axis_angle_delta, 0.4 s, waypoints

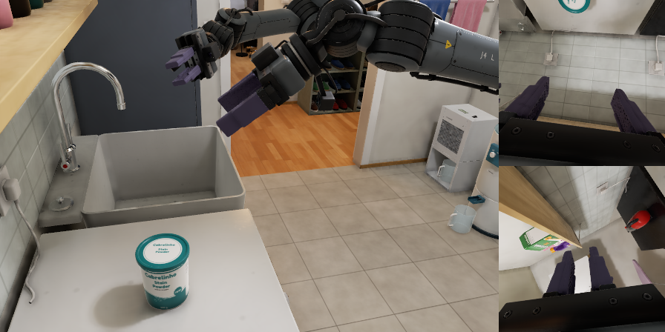R 694 -105 1313, 72 68 -11, -28 14 -95, 24. L 691 98 1300, 71 -35 -62, 46 89 2, 94. Base. Camera 955 609 1525, -45 -75 -49, -86 50 2

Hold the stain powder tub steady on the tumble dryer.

right position: 1.0 -0.3 3.7; rotation: -0.36 -0.85 0.38 19.5
left position: 1.0 -4.9 2.2; rotation: -0.37 -0.33 -0.87 8.7
base: 0.0 0.0 0.0
